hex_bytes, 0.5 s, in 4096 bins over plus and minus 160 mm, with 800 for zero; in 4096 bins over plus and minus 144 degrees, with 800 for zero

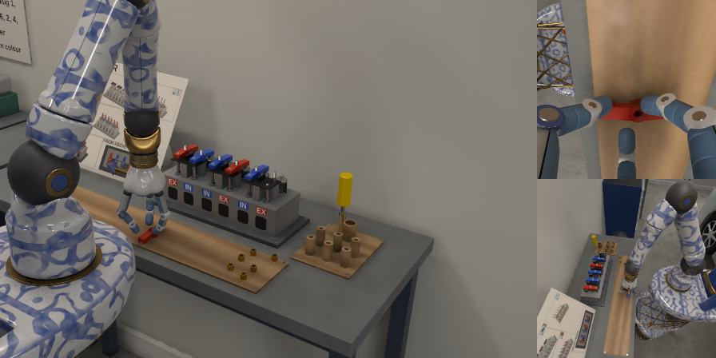R -242 706 1239, 0 100 0, 87 0 49, 33, tips 0 -24 146, 21 12 147, -21 13 146. Base. Camera 737, 2 43 90, 100 -4 0

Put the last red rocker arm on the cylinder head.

80580A8BB800800800C7080080D8007F17F78068147F17FA800800800
